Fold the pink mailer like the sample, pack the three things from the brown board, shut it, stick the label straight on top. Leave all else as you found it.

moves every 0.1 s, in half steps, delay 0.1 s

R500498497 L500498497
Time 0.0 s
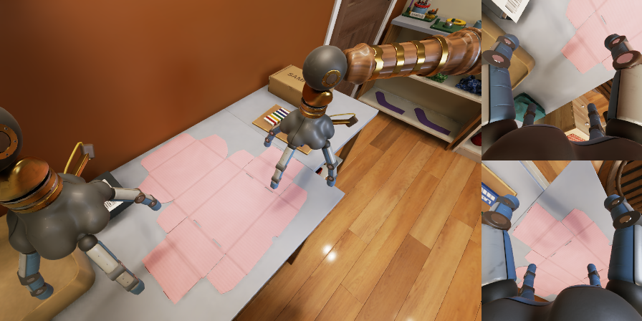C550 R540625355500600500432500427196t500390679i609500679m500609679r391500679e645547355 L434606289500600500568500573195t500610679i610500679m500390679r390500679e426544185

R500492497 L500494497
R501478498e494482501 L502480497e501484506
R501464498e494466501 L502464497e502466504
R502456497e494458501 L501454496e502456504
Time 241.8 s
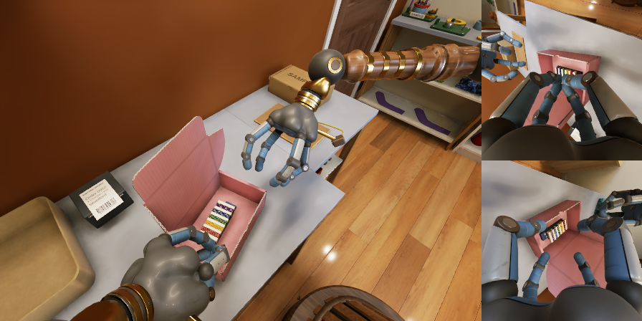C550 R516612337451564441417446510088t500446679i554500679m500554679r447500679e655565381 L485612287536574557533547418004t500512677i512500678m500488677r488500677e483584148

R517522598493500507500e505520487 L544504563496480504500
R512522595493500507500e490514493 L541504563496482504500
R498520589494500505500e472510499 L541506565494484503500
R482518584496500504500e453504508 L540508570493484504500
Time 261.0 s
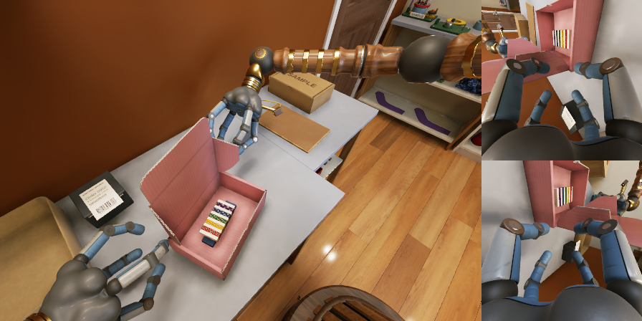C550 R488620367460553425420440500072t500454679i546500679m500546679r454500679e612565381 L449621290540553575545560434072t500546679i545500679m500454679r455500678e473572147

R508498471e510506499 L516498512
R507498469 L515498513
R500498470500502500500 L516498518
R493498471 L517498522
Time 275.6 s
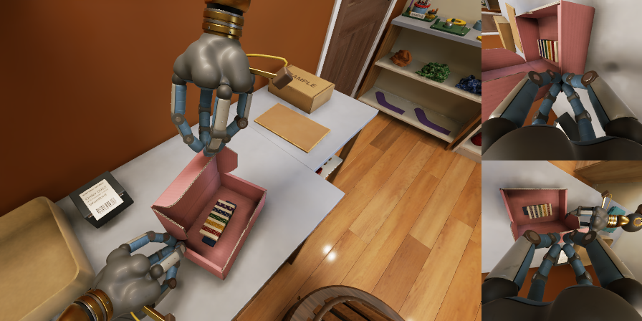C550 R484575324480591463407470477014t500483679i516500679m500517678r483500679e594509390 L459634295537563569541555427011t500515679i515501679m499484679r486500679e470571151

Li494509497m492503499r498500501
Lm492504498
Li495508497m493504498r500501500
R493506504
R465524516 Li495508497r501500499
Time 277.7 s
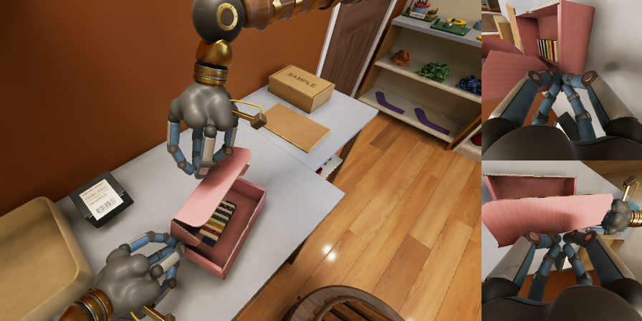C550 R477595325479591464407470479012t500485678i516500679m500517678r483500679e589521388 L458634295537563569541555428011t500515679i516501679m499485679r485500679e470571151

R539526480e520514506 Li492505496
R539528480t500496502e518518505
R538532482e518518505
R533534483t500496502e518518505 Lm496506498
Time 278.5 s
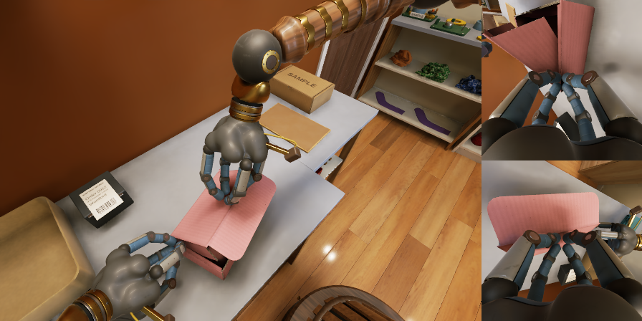C550 R492608316479591464407470479014t500483679i516500679m500517678r483500679e598527390 L458634294537563569541555428011t500515679i515501679m499485679r485500679e470571151

R501500501
R484476509 Li491504495m497507497
R470458517
R467456520
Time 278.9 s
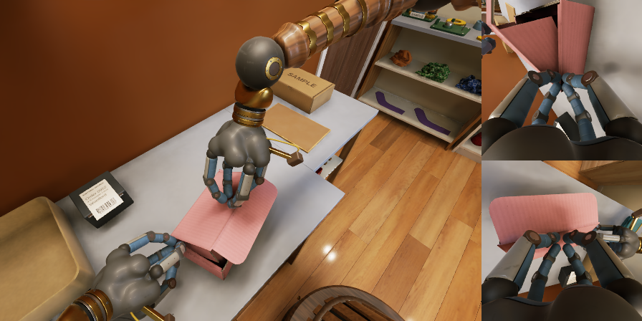C550 R492608317479591464407470479016t500482680i516500679m500517678r483500679e598527390 L458634295537563569541555428010t500515679i516501679m499485679r485500679e470571151

R471464519e479480495
R474468516t500500499e482484495
R474470516t500501499e485490495 Li490503495
R477472516t500502499e485488495
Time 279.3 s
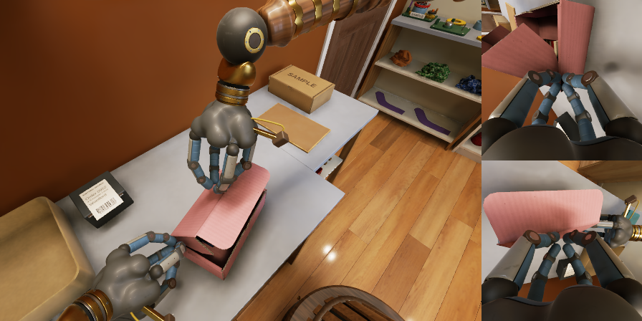C550 R485600320480591463407471479016t500481680i516500679m500517678r483500679e594523389 L458634295537563569541555428011t500515679i516501679m500485679r485500679e470571151

R478470515e485486495 Li489503495
R480466513e485486495
R483470511e487490495
R491482505e492494497 Lm497507496
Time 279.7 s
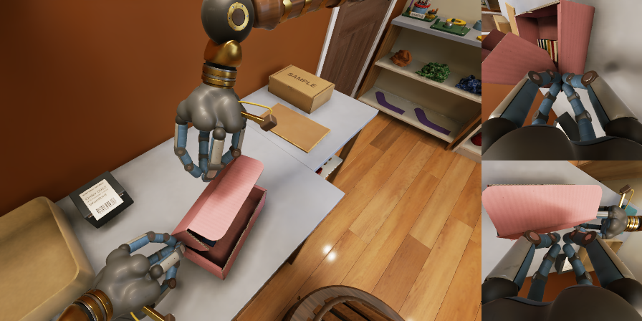C550 R480593324479591463407470479014t500483679i516500679m500517678r483500679e591519388 L458634295537563569541555428011t500515679i516501679m500485679r485500679e470571151

R499494501e496498498
Re500500500 Li489503494m497508496
hold
hold
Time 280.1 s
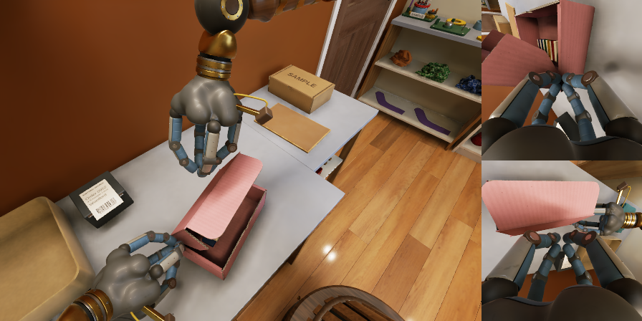C550 R478591324479591464407470479014t500483679i516500679m500517678r483500679e590518388 L458634295537563569541555428011t500515679i514499679m500485679r485500679e470571151

Li492505496
hold
Li493506497
R503498497499504501500t500496500i504500500m500504500r496500500 Li493507497
R509496486497518506500t500491500i510500500m500510500r491500500 Li494507497
R514494477495530510500t500486499i515500500m500515500r485500500 Li494508497
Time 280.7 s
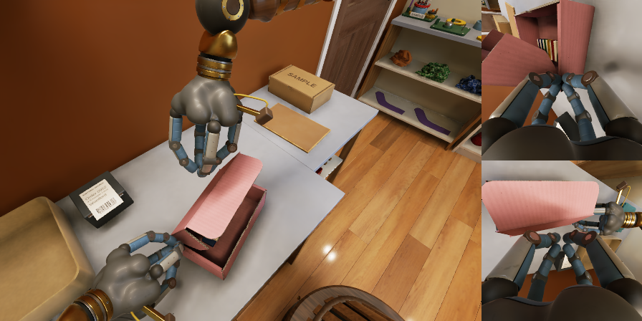C550 R478591324479591463407470480015t500482679i517500679m500517678r483500679e590518388 L458634295536563569541555428010t500515679i512498678m500485679r485500679e470571151

R517492471495536510500t500483500i518500501m500518501r482500501 Li495508497
R517492471494536508500t500486500i515500501m500514501r485500501e526490511
R515492470494536508500r491500500 Li496509498
R515492472495536510500i504500500
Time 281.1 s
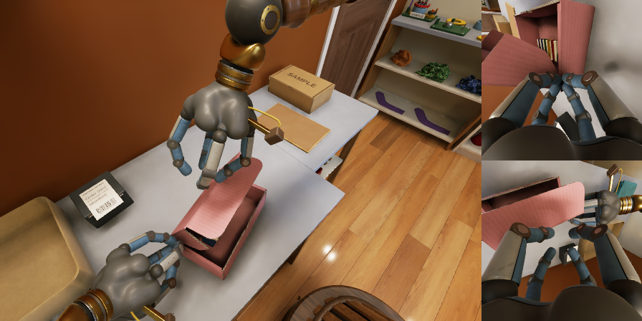C550 R480590318464588468407464505051t500464679i534500679m500535679r465500679e597517391 L458634295536563569541555428010t500515679i513498678m500485679r485500679e470571151

R514492471494536511500 Li496509498
R517494471493536510500 Li497510498
R517494471494536508500
R514494471495536510500 Li497510499
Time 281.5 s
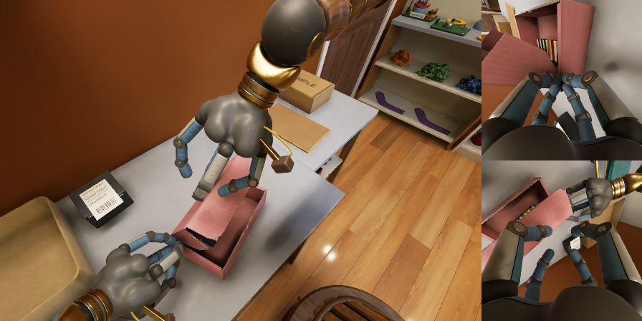C550 R483588311448583478417457535058t500461679i538500679m500538679r462500679e600520392 L458634295536563569541555428010t500515679i513498678m500485679r485500679e470571151

R514494468495536510500 Li498511499
R514494468494536508500
R513492469494536508500e477546483
R514494471495534510500e474546481
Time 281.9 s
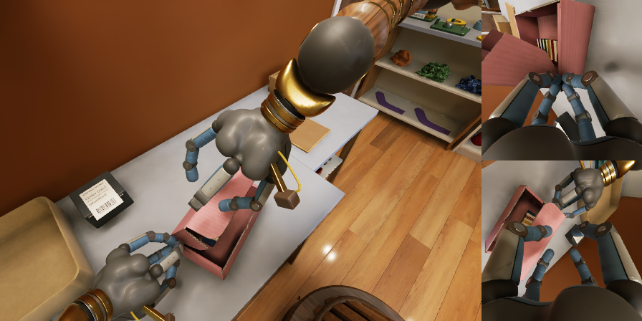C550 R485586306440579488430455555058t500461679i538500679m500538679r462500679e598529390 L458634295536563569541555428010t500515679i513498678m501485679r485500679e470571151

R514502474497530508500e473546479 Li499512500
R514514477497524506500e475544479 Lm495507497
R512528486498514504500e489538485
R510538493e503532492 Li500513500
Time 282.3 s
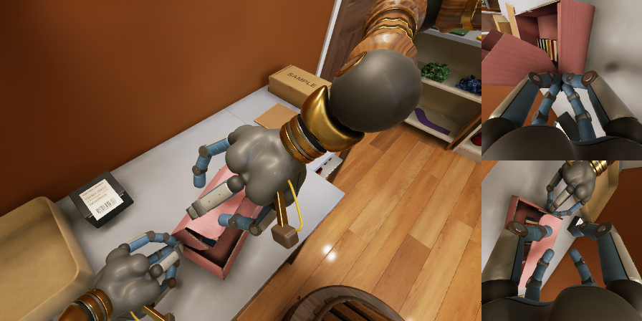C550 R487587300434575500447453571058t500461679i538500679m500538679r462500679e593538386 L458634295536563569541555428010t500515679i513499678m501485679r485500679e470571151

R509540498500500503500e512528495
R507538499501500504500 Li501513500
R510538499501500507500
R511538498500500511500r498500501 Li502513501
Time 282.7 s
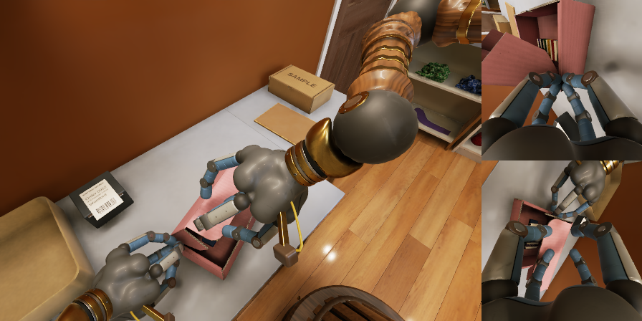C550 R489596299431573502450451572058t500461679i538500679m500538679r463500678e596547384 L458634295536563569541555428009t500515679i513499678m501486679r485500679e470571151

R514540495500500511500e533542497 Li502514501
R514540495500500511500e530538494
R513540496500500511500r497499502 Lm494506496
R511540498500498511500
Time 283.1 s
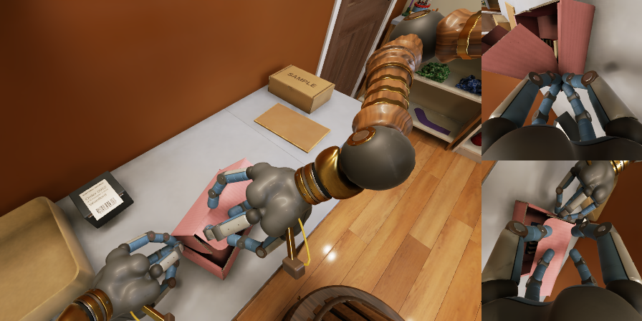C550 R491604298426568502454448572058t500461679i538500679m500538679r463500678e601554383 L458634295536563569541555428009t500515679i513499678m501486679r485500679e470571151

R510542499501498513500r496499502 Li503515501
R507542499501500513500e536540489
R503542500499500514500r494500502e535538487 Li504515502
R501542501500500511500e535536487 Li504515502
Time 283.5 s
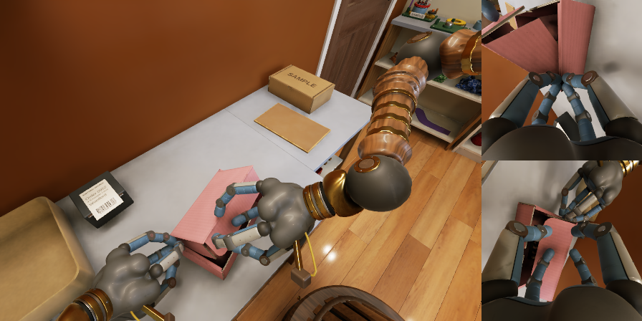C550 R493612297421561502459444572058t500461679i538500679m500538679r464500678e609564381 L458634295536563569541555428010t500515679i513499678m500486678r485500679e470571151

R504542499500500508500e527532488 Lm494506497
R507542499r493501503 Li504515501
R509540498499498499500r493502503
R509534498499500493500r493502503
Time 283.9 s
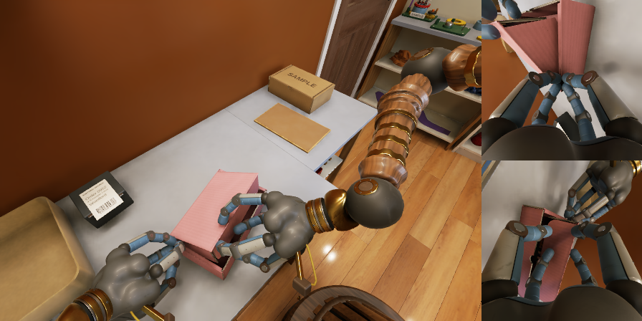C550 R494621297417556502463441572058t500461679i538500679m500539679r463498678e615571378 L458634295537563569541555428010t500515679i514500679m500486678r485500679e470571151

R507524502499500482500i501500500r493503502
R504516502500500470500m500500499e444458513 Lm494505498
R503510503500500465500r495504501e429446514
R504510502500500462500r496504501
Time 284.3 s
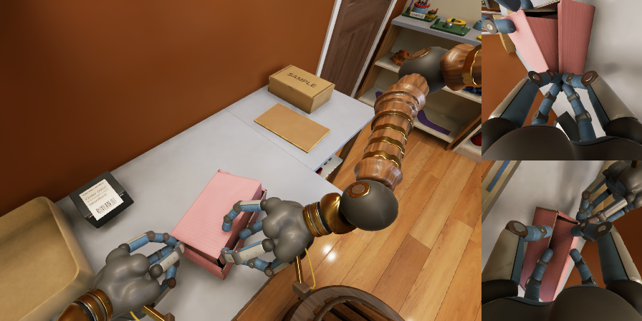C550 R497627296425566501455447572059t500461679i539499679m501539679r460498680e610568378 L458634295536563569541555428010t500515679i515500679m500486678r485500679e470571151

R506512500500500459500m499500500 Li503514501
R506512500500500459500
R506512500499500460500i500502500m498499500r497499501e431454493
R506514497499502460500i500503500r500498500 Li502514501
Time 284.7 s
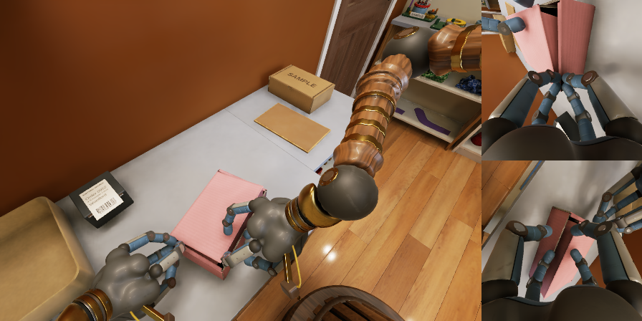C550 R498630295446584501442462572059t500461679i539498679m501540679r459503680e596559379 L458634295536563569541555428009t500515679i516501679m501486679r485500679e470571151

R506516497499502460500r503498499 Lm493504498
R504514496499500466500i500500501m498499500r504498499
R503506497498500480500i500499500
hold
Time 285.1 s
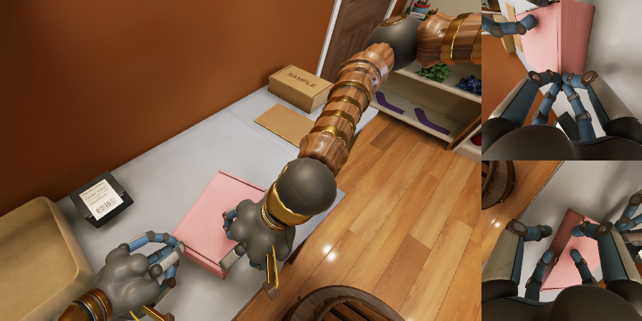C550 R500634295471596501434479572059t500461679i539502679m500539679r459501680e583552376 L458634295537563569541555428009t500515679i515500679m501486679r485500679e470571151

Rm499498500 Li502514501
Ri500497500
Li502513501
Ri500496501
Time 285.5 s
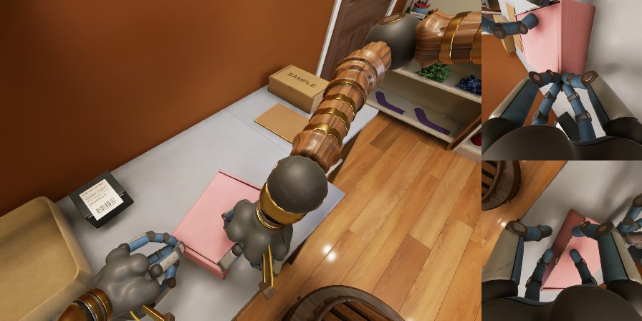C550 R500633295474596500434482572058t500461679i539502678m500539679r461500679e583552376 L458634295537563569541555428010t500515679i515500679m500486679r485500679e470571151

Li502513500m493503498
Rt500504500i497498501m500496500r505500500 Lt500504500i505513500m493499498r496500500
Rt500510500i492499500m501491500r510500499 L507512499t500509500i512513500m493493498r491500500
Rt500512500i488499500m501488500r513500500 L507510499t500514500i520513500m493485498r485500500
Rt500510500i487499500m501489500r507500500 L506506497i519511499m493483499
Rt500505498i489499497m500491497r508500497 L503498497i514508498m494484500r492500501
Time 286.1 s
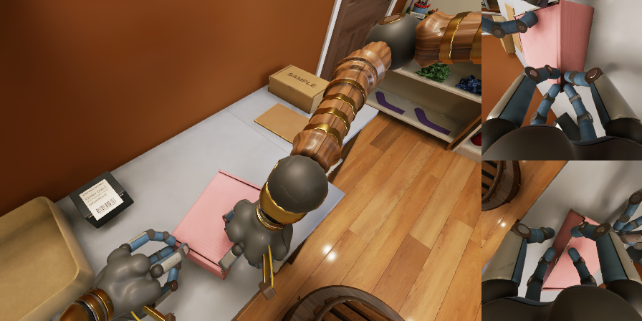C550 R500633294473596500434482573043t500469679i536501680m500532679r469500679e583552376 L459634295537563568541555427023t500523679i526508680m499480676r478500678e470571151

Rt500514493i476499489m500479489r521500489 L501494499i507499499m498489501
Rt500521488i466499480m500470481r532500481 L500490497i500494500m505499502
R503502500501500499500i473499484m500474485r527500485 L500486494i494490501m506503502
Rt500508496i488500493m500485491r513500493 L499484490i492490501m505505502
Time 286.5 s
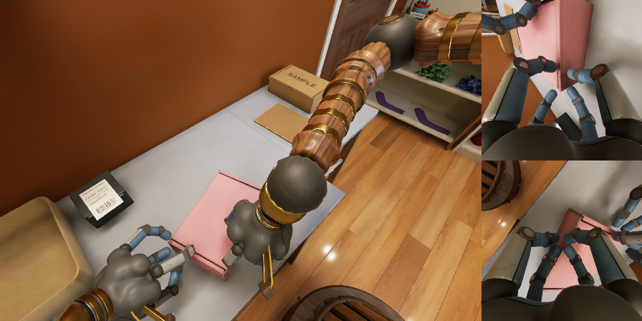C550 R500634295474597500434482572010t500485673i513500671m500514672r489500670e583552376 L458634294537564567541554426045t500529679i538511678m494465677r471500679e470570151

Rt500502499i497501499m499492496r505501498 L499484490
R503492500t500488507i516501510m499513507r484501509 L498482491i496496500m501502500
R503474500i516500509m498513507r483502509 L496478490
R503458503m499512506e494474508 L495476488500498500500
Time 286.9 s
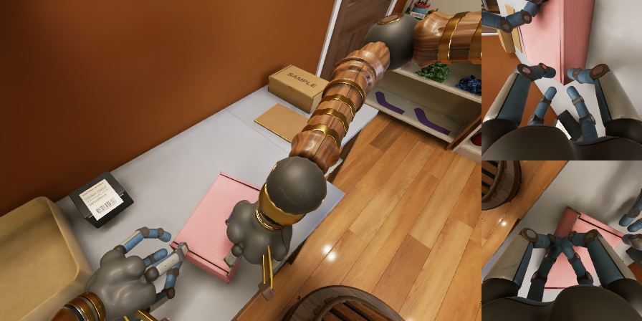C550 R500633295474597501433482572009t500485674i511499671m501513673r490499671e582552376 L457630292537564567541554426040t500529679i530501679m499470679r471500679e470569149

R503454506500498500500i506500503r493501503 L493478487500496497500
R505460512499494501500i501501501r498499501 L492480491502492493500
R507474526498488504500 L489484500505482487500e512508492
R510484537498484504500 L487486509505474482500
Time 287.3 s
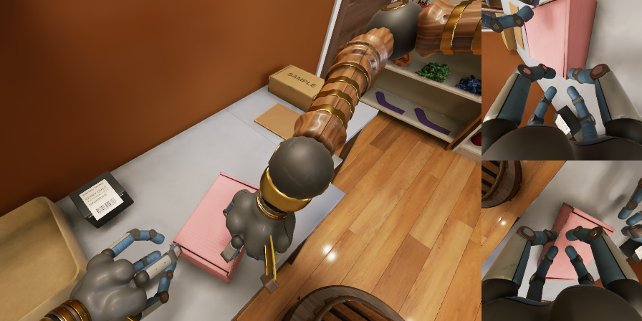C550 R500624296474596500432482571030t500475679i525500679m500524678r475501679e583547378 L455626290536563569545553428040t500529679i530500679m500470679r471500679e470567146

R510488540498482504500 L487486512505472479500
R510490540497482506500 L488488511506472480500
R510490540496482504500e547478527 L487490509506472480500
R510488540496482504500e544476524 L487488509505470479500
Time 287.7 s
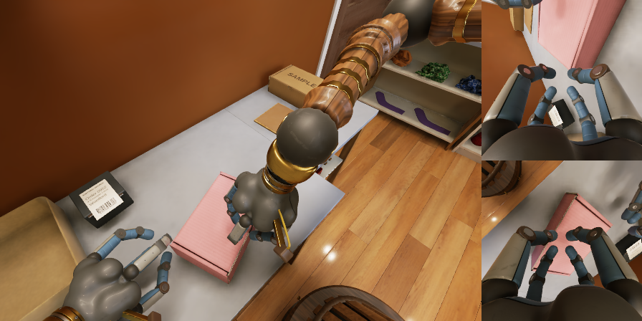C550 R502621304471595495424480562030t500475679i525500679m500525678r475500679e593543384 L452623292530555578566548441040t500529679i530500679m500470679r471500679e475571143

R508488541497482506500e544478522 L487486509505470479500
R508490541497482506500 L487486509506472480500
R508488541498482504500 L487486512506472480500
R510488540498480504500 L487488512506470480500e512510495
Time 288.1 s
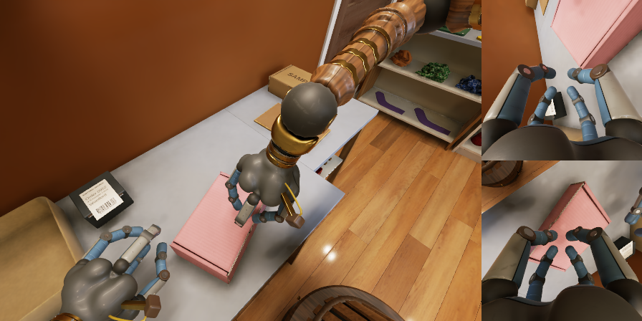C550 R503619313468594488417479551030t500475679i525500679m500525678r475500679e603538390 L448620295520548585584537460040t500529679i530500679m500470679r471500679e480575141

R510488540497480506500 L488488511506470480500e509506495
R508490541497482506500 L488486511505472479500e507504496
R510490540496482504500 L488486511505472479500e503502497
R510490540497482503500 L488488511506470480500e500498497
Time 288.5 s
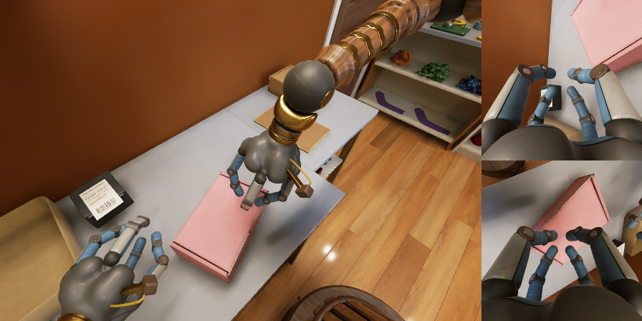C550 R504617322467593482411476539030t500475679i525500679m500525678r475500679e612533393 L444617298507542590595524481040t500529679i530500679m500470679r471500679e482576139

R508488541498482504500 L488490511506470480500
R508488541497482506500 L487490509506472480500
R510490537497484506500 L490492512505472479500
R510490534498484504500e522492504 L488496514505470479500
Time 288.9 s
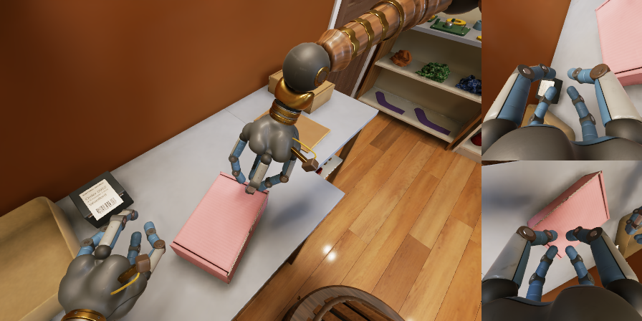C550 R506614331467591475407474526030t500475679i525500679m500525678r475500679e620530395 L440615300494538592600509503040t500529679i530500679m500470679r471500679e483576139

R509492533498486504500e515492502 L487500512506470480500
R506494530497486503500 L488502511506470480500
R506496530497488503500 L488504511505470479500
R506496527498488504500 L487506512505470479500
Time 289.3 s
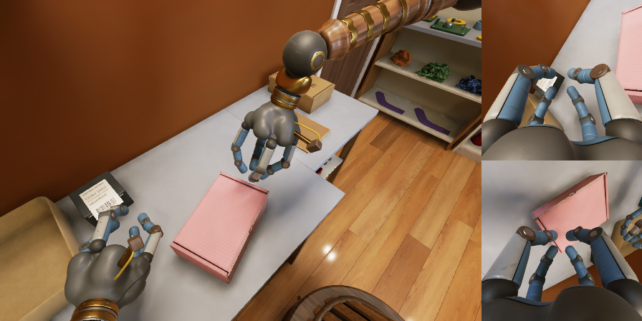C550 R507613338468590470405472516030t500475679i525500679m500525678r475500679e625529396 L436615303479536591597492525040t500529679i530500679m500470679r471500679e496592145

R507496526498488504500 L485508514505470479500
R507496526498488504500 L487510512505472479500
R506496524498488504500 L487510512504470480500e564554572
R505494526499488501500 L487510512504470480500e552542569
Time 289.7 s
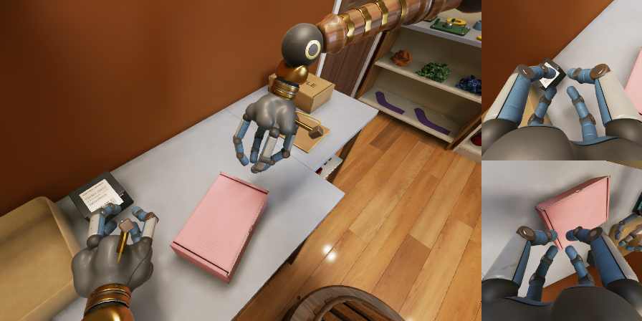C550 R509612344468588465405469506030t500475679i525500679m500525678r475500679e630531396 L432617306464538586584473547040t500529679i530500679m500470679r471500679e516610162

R505494526499488501500 L488508511505470479500e543534564
R505496526498488504500e504502499 L485510511505470479500e536528562
R506496524498488504500 L487508512505470479500e530524565
R506494524500488503500 L488508514505472479500e528520566
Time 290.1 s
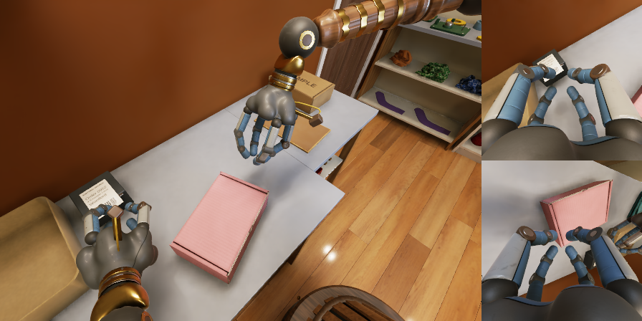C550 R509611349470587461406467499030t500475679i525500679m500525678r475500679e632531396 L428620308454541579569461561040t500529679i530500679m500470679r471500679e523615172

R506496524499488501500 L488508514505472482500e531520572
R505496523499488501500 L487508512505472482500e540520585
R503496521500490503500 L488506511504474483500e549518591
R504496516500492503500 L493508507503478486500e535510571
